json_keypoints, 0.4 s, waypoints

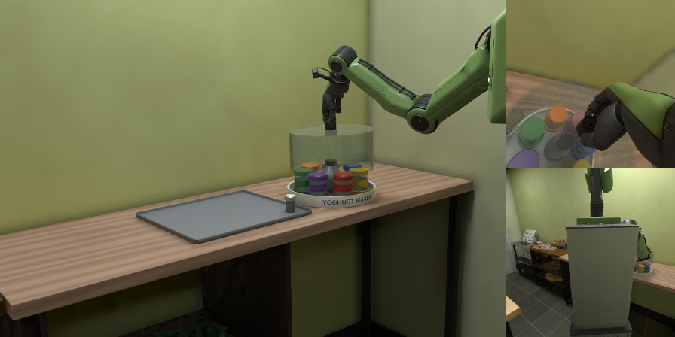R 556 -484 243, 0 0 -100, 36 -93 0, 27, tips 14 26 124, 24 68 126, 6 69 125, -10 43 56. Base. Camera 235 1378 496, 29 -93 -21, -96 -29 -3
{"arm": {"points": [555.4, -484.7, 362.8, 547.3, -462.0, 242.9, 564.3, -506.2, 242.8], "thumb": [14.4, 26.0, 124.2], "index": [24.0, 67.9, 125.5], "middle": [5.9, 68.9, 125.2], "ring": [-10.3, 42.6, 55.9]}, "base": [0.0, 0.0, 0.000]}

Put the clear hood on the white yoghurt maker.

{"arm": {"points": [557.6, -491.3, 326.5, 551.8, -469.7, 207.5, 561.0, -500.8, 205.8], "thumb": [17.0, 45.3, 119.0], "index": [22.3, 58.5, 122.3], "middle": [5.4, 58.4, 121.9], "ring": [-10.4, 43.6, 55.9]}}
